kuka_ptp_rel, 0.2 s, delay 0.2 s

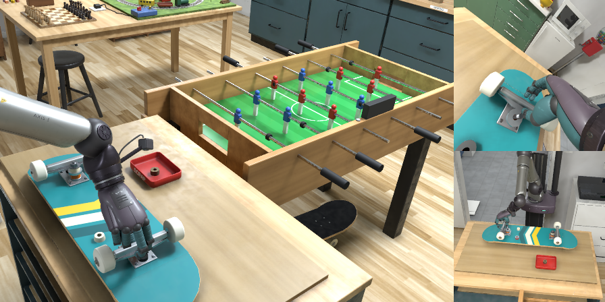R joints 37 23 35 106 -58 62 115, 490 -172 96, 5 1 -100, 6 -100 0, 24, tips 15 28 124, 24 67 125, 7 67 125, -10 40 60, -21 39 54. Torso joints 578. Camera 197 -854 774, 51 69 -52, 82 -57 6

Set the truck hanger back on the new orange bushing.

PTP_REL {A1 0.73, A2 -2.09, A3 0.62, A4 -0.84, A5 2.14, A6 0.97, A7 -3.15}
GRIP(27.3)
SET_thumb({thumb_x 0.9, thumb_y 1.0, thumb_z 0.2})
SET_index({index_x 0.0, index_y -1.3, index_z 0.3})
SET_ring({ring_x 0.0, ring_y 0.5, ring_z 1.3})
SET_little({little_x -0.4, little_y -0.2, little_z 1.4})
